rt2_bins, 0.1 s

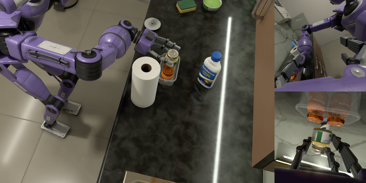R 722 92 145, 96 -3 -28, 3 100 0, 59. L 317 207 334, 9 -96 -26, -98 -3 -21, 128. Camera 825 -769 1242, -14 49 -86, 94 35 4

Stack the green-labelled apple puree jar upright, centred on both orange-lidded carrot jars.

0 128 128 125 128 128 128 162 128 128 128 128 128 128 0
